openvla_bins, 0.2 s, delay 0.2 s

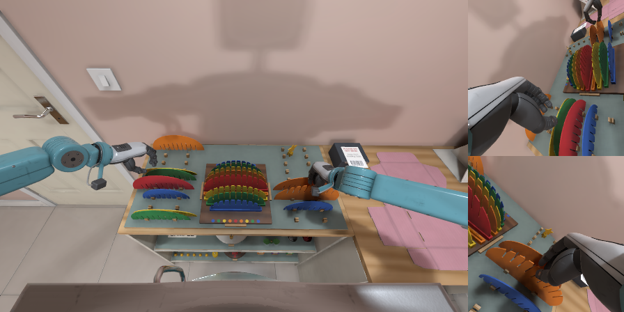R 281 100 668, -1 62 79, 2 -79 62, 8, tips 15 35 124, 21 58 126, 4 57 125. L -283 35 621, 9 53 84, -65 68 -35, 19, tips 15 -29 124, 21 -64 125, 4 -64 126. Base. Head 0 52. Camera 726, 0 -61 -79

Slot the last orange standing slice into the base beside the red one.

128 128 128 128 128 128 0 128 129 128 128 127 128 128 127 128 128 128 128 128 128 128 52 128 128 128 128 128 128 128 128 128 128 128 128 128 128
